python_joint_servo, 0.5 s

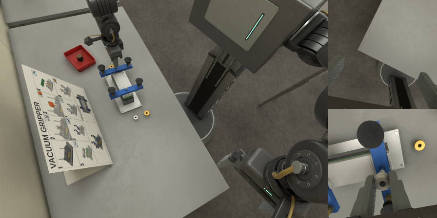R joints 97 45 -115 119 -70 -5 -2, 441 -303 167, 0 0 -100, -27 -96 0, 21. L joints 137 33 -133 95 -74 37 142, 532 342 434, 0 0 -100, 0 -100 0, 110. Torso joints 845. Base. Camera 714 206 840, -38 -25 -89, -73 67 12
right.servo_j([1.698, 0.779, -2.003, 2.080, -1.225, -0.084, -0.029])
right.gripper.move(0.021)
left.servo_j([2.400, 0.581, -2.330, 1.655, -1.288, 0.643, 2.473])
left.gripper.move(0.110)
torso.move(0.845)
base.move(0.000, 0.000, 0.000)

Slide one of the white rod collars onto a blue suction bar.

right.servo_j([1.685, 0.779, -2.005, 2.073, -1.217, -0.095, -0.037])
right.gripper.move(0.011)
left.servo_j([2.399, 0.581, -2.330, 1.654, -1.288, 0.643, 2.473])
